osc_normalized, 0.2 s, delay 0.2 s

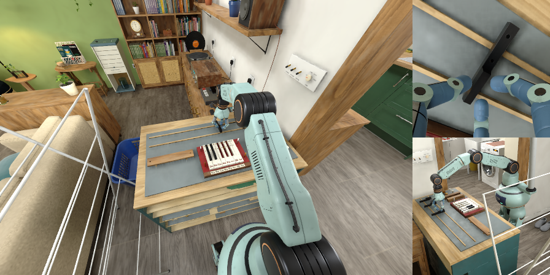R 663 -65 52, 0 -1 -100, 1 -100 1, 26, tips 0 -21 147, 18 11 146, -18 11 146. Base. Head -14 49. Camera 44 191 687, 64 -16 -75, -25 -97 0

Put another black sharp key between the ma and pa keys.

[-0.002, 0.000, -0.005, 0.000, 0.000, 0.000, 0.64, 0.000, 0.000, 0.000, 0.000, 0.000, 0.000, 0.000, 0.000, 0.000, 0.000, 0.000, 0.000, 0.000, 0.000]
